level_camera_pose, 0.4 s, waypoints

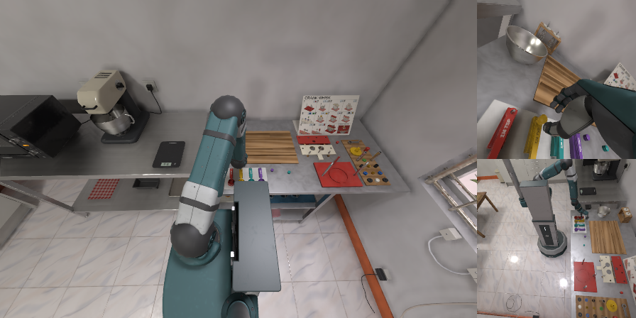R 21 832 580, 0 100 4, 33 -3 94, 30, tips 15 24 125, 24 69 125, 6 69 125. Base. Head -90 53. Camera 922, 0 80 60, 100 0 0
R505708395500600504533497594030t500500500i500500500m500500500 B500500500 E500500

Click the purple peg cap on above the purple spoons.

R510701398501600500533500594030
